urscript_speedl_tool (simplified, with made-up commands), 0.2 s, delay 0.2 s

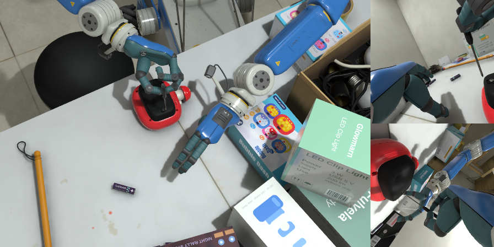R 24 1150 631, 23 17 -96, 97 -2 23, 0, tips 19 36 107, 19 54 108, 6 44 65. L 70 1239 533, -53 76 -38, 28 58 77, 85, tips 15 3 124, 21 -97 125, 4 -97 125. Base. Camera 1289, 5 90 44, 100 -6 0

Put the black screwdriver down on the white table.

right: speedl(in_tool([-0.002, -0.004, 0.001, 0.81, 0.00, 0.14]), a=5)
right: rq_move(255)
right: set_thumb([0.000, 0.000, 0.000])
right: set_index([0.000, 0.000, 0.000])
right: set_middle([0.000, 0.000, 0.000])
left: speedl(in_tool([0.000, 0.000, 0.000, 0.00, 0.00, 0.00]), a=5)
left: rq_move(30)
left: set_thumb([0.000, 0.000, 0.000])
left: set_index([0.000, 0.000, 0.000])
left: set_middle([0.000, 0.000, 0.000])
set_base([0.000, 0.000, 0.00])
